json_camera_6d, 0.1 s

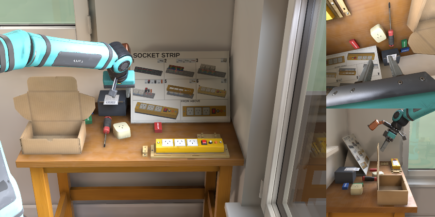R -160 -55 1647, -3 52 85, -100 2 -5, 42. Base. Camera 918, 0 -88 -47
{"arm": {"position": [-0.160, -0.055, 1.647], "rotation": [0.045, 0.854, -0.518, -0.999, 0.025, -0.046], "gripper": 0.042}, "base": [0.000, 0.000, 0.000]}

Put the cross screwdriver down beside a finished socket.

{"done": true}
